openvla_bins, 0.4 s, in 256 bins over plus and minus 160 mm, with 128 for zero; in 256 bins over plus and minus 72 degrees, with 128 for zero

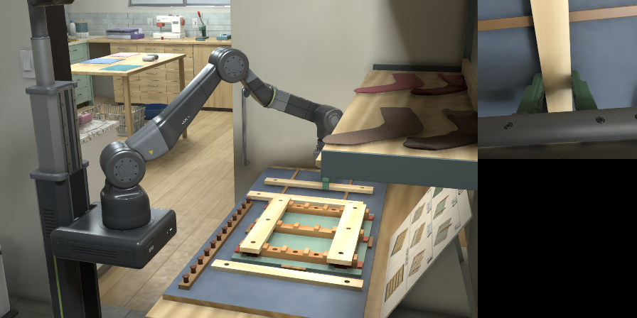R 291 83 1853, 2 95 30, -30 29 -91, 33. Base. Camera 685, -2 -95 -30

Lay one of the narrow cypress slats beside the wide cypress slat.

113 110 90 128 109 122 54 128 128 128
